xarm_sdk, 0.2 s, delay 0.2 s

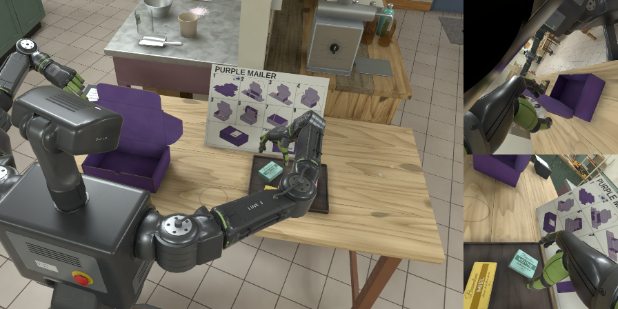R 605 -333 90, 0 -1 -100, 45 89 -1, 86, tips 15 -4 124, 24 97 126, 6 97 126, -10 40 66, -21 39 59. L 518 325 216, 15 -53 -83, 48 78 -41, 55, tips 15 -12 124, 24 -82 125, 7 -82 125, -10 -40 67, -21 -39 59. Base. Camera -393 -429 1051, 69 17 -70, 28 -96 5
right.set_servo_cartesian([604.8, -333.2, 89.7, -179.5, 0.1, 153.1])
right.set_gripper_position(760)
right.move_thumb(14.9, -3.9, 124.5)
right.move_index(24.2, 97.2, 125.8)
right.move_middle(6.3, 96.9, 125.6)
right.move_ring(-10.0, 39.9, 66.0)
right.move_little(-21.3, 39.4, 59.2)
left.set_servo_cartesian([518.5, 325.2, 216.0, -154.0, 21.8, 158.7])
left.set_gripper_position(484)
left.move_thumb(14.8, -12.0, 124.2)
left.move_index(23.7, -81.7, 125.5)
left.move_middle(6.6, -81.7, 125.3)
left.move_ring(-10.0, -40.5, 66.7)
left.move_little(-20.9, -39.5, 59.3)
base.move(0.0, 0.0, 0.0)

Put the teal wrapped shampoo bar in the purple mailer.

right.set_servo_cartesian([598.6, -329.9, 62.1, -179.5, 0.1, 152.6])
right.set_gripper_position(685)
right.move_thumb(14.9, 1.1, 124.5)
right.move_index(24.2, 94.1, 125.8)
right.move_middle(6.3, 92.9, 125.6)
right.move_ring(-10.1, 40.4, 66.3)
right.move_little(-21.0, 39.4, 59.2)
left.set_servo_cartesian([518.3, 325.6, 215.8, -154.0, 21.8, 158.7])
left.set_gripper_position(483)
left.move_thumb(14.9, -12.1, 124.3)
left.move_index(24.0, -81.1, 125.5)
left.move_middle(6.5, -81.8, 125.8)
left.move_ring(-10.2, -40.3, 67.2)
left.move_little(-20.6, -39.5, 59.4)
base.move(0.0, 0.1, 0.0)
